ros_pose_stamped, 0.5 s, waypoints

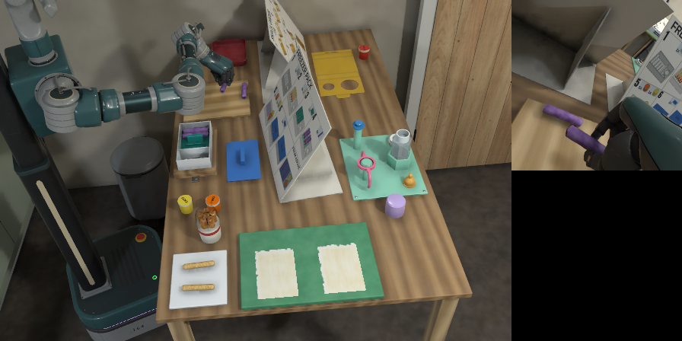R 586 91 891, 3 2 -100, 82 -58 1, 5, tips 15 32 124, 16 60 125, 6 44 66, -10 41 58, -22 40 53. Base. Camera 161 -1414 1995, 22 67 -71, 92 -39 -8
pose: {position: {x: 0.5862, y: 0.0913, z: 0.8907}, orientation: {x: -0.888, y: -0.460, z: -0.015, w: 0.002}}
gripper: {position: 0.0053}
thumb: {thumb_x: 0.0151, thumb_y: 0.0317, thumb_z: 0.1242}
index: {index_x: 0.0158, index_y: 0.0602, index_z: 0.1254}
middle: {middle_x: 0.0064, middle_y: 0.0438, middle_z: 0.0657}
ring: {ring_x: -0.0100, ring_y: 0.0413, ring_z: 0.0581}
little: {little_x: -0.0216, little_y: 0.0405, little_z: 0.0525}
base: {forward: 0.0000, left: 0.0000, turn_left: 0.000}

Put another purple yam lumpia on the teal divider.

pose: {position: {x: 0.5486, y: 0.0504, z: 0.9030}, orientation: {x: -0.787, y: -0.615, z: -0.050, w: -0.004}}
gripper: {position: 0.0000}
thumb: {thumb_x: 0.0158, thumb_y: 0.0388, thumb_z: 0.1225}
index: {index_x: 0.0165, index_y: 0.0532, index_z: 0.1232}
middle: {middle_x: 0.0064, middle_y: 0.0448, middle_z: 0.0641}
ring: {ring_x: -0.0101, ring_y: 0.0414, ring_z: 0.0578}
little: {little_x: -0.0213, little_y: 0.0405, little_z: 0.0524}
base: {forward: -0.0001, left: 0.0000, turn_left: 0.000}
